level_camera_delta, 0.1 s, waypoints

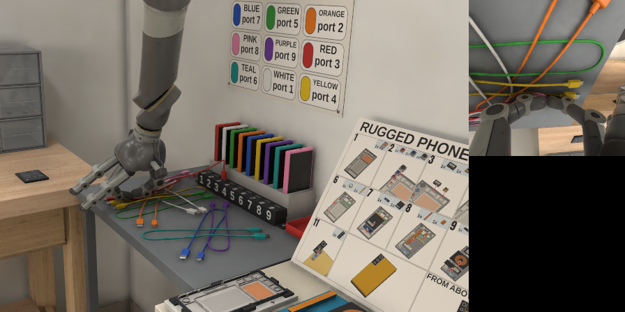R -230 466 1179, -27 94 23, -81 -9 -58, 0, tips 0 -12 158, 30 125 157, 0 9 160, -30 125 156. Base. Camera 473, 1 29 96, 100 -4 0

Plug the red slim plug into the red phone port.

R500500500499500500500t500503500i500499501m500495500r500500501 B500500500
